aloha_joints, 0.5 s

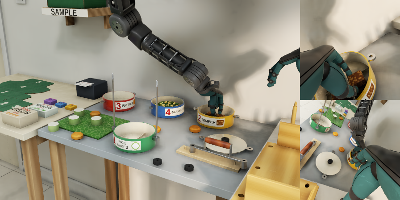R joints -4 76 -34 122 93 -48 -69, 299 -259 1001, 0 0 -100, 0 100 0, 96, tips 15 -12 123, 21 106 124, 4 106 125, -13 107 122. L joints 28 25 -93 88 -17 -63 110, 369 32 809, 8 -13 -99, -99 -12 -7, 14, tips 15 -27 125, 15 -68 126, 7 -44 74, -10 -40 66. Torso joints 566. Base. Camera -697 -626 1294, 68 66 -33, 70 -72 0
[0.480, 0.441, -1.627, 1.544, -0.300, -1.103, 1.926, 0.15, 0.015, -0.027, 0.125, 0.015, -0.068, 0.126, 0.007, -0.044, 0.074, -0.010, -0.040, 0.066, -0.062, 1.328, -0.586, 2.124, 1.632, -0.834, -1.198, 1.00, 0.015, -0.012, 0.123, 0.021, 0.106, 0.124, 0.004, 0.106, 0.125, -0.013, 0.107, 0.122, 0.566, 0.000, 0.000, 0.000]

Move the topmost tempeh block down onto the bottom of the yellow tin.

[0.494, 0.460, -1.611, 1.590, -0.274, -1.124, 1.897, 0.00, 0.015, -0.034, 0.123, 0.015, -0.063, 0.124, 0.007, -0.044, 0.071, -0.010, -0.040, 0.063, -0.062, 1.328, -0.586, 2.124, 1.632, -0.834, -1.198, 1.00, 0.015, -0.012, 0.123, 0.021, 0.106, 0.124, 0.004, 0.106, 0.125, -0.013, 0.107, 0.122, 0.566, 0.000, 0.000, 0.000]
